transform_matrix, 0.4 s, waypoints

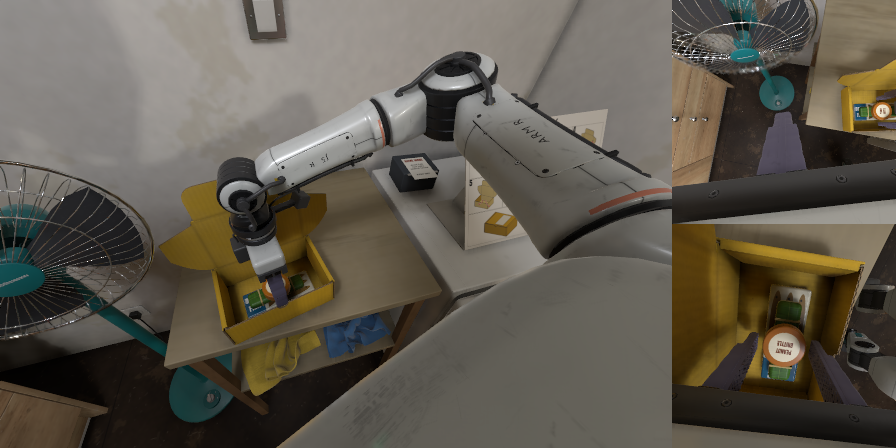R 437 -88 902, 0 -1 -100, -99 11 0, 71. L 442 210 1195, 37 0 -93, 0 -100 0, 0. Base. Head -33 46. Camera 137 -44 1367, 58 -38 -72, -55 -84 0
right matrix: -0.110 -0.994 0.000 0.437 -0.994 0.110 -0.005 -0.088 0.005 -0.001 -1.000 0.902; gripper: 0.071
left matrix: 0.928 -0.001 0.374 0.442 -0.001 -1.000 -0.001 0.210 0.374 0.000 -0.928 1.195; gripper: 0.000
base: 0.000 0.000 0.000
head: -0.581 0.800

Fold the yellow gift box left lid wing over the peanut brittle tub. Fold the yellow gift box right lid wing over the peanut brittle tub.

right matrix: -0.110 -0.994 0.004 0.428 -0.994 0.110 -0.002 -0.112 0.001 -0.004 -1.000 0.967; gripper: 0.060
left matrix: 0.875 0.432 0.220 0.465 0.445 -0.895 -0.012 0.175 0.192 0.109 -0.975 1.151; gripper: 0.021
head: -0.582 0.799
